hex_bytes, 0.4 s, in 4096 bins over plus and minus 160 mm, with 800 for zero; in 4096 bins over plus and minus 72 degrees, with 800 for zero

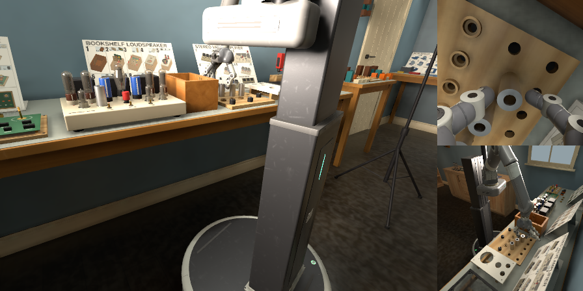R 24 186 1210, 0 100 0, -85 0 53, 40, tips 0 -33 176, 30 122 159, 0 30 178, -30 125 157. Base. Camera 1086, 1 41 91, 100 -4 0

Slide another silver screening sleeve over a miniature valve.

80380C802800800800D7680083D8038008008008007DB803800800800800800800
